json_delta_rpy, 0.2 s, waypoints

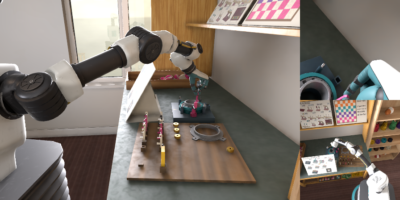R 632 -599 137, 4 -5 -100, 55 -84 7, 0, tips 16 38 124, 17 53 126, 7 45 63, -10 43 56, -22 42 51. Base. Camera -419 -544 477, 92 16 -34, 17 -99 -2

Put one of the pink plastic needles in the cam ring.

{"arm": {"position": {"x": 1.5, "y": 1.7, "z": -5.1}, "rotation": {"roll": -1.1, "pitch": -0.9, "yaw": 1.0}, "thumb": {"thumb_x": 1.7, "thumb_y": 10.8, "thumb_z": -3.7}, "index": {"index_x": 1.9, "index_y": -11.8, "index_z": -4.3}, "middle": {"middle_x": 0.0, "middle_y": 0.1, "middle_z": 0.0}, "ring": {"ring_x": -0.2, "ring_y": 0.3, "ring_z": -0.4}, "little": {"little_x": 0.4, "little_y": 0.0, "little_z": 0.0}}, "base": {"forward": -0.1, "left": 0.0, "turn_left": 0.0}}
